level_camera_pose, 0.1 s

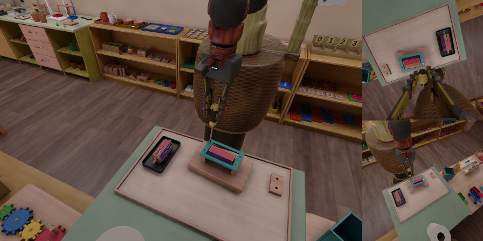R 99 372 477, 0 100 1, -76 -1 65, 24. Camera 1312, 0 65 76, 100 0 0
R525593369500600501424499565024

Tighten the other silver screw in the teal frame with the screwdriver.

R525594370500600501425499566015
